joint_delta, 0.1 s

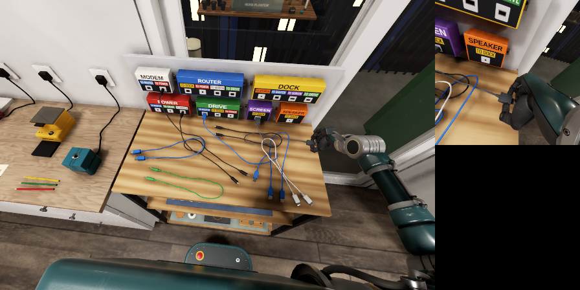R joints 12 52 -17 88 56 -46 28, 560 -344 39, 7 34 -94, 97 -23 -1, 9, tips 18 30 106, 18 63 108, 7 45 62, -10 43 56, -22 42 51. Torso joints 757. Base. Head 6 57. Camera 122 2 664, 54 6 -84, 10 -100 0

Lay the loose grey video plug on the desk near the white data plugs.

R431500543583373474676491t500508496i502490495m500500500r500500500l501499500 B500500500
